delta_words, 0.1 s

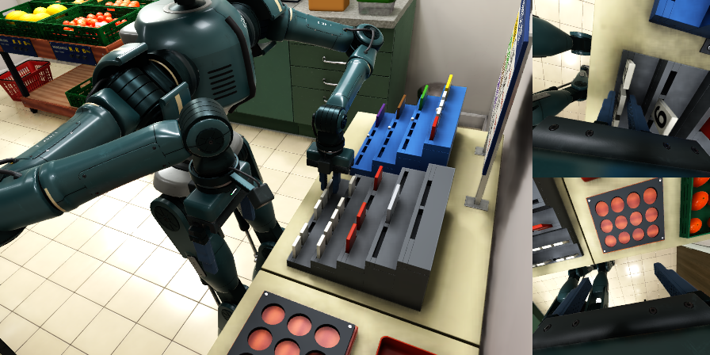R -104 473 437, 0 100 0, -45 0 -89, 110. L 102 706 812, 0 100 -1, 89 0 -46, 22. Base. Camera 756, -6 63 78, 100 10 0

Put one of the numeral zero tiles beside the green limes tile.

R right 0 L right 0 close 22
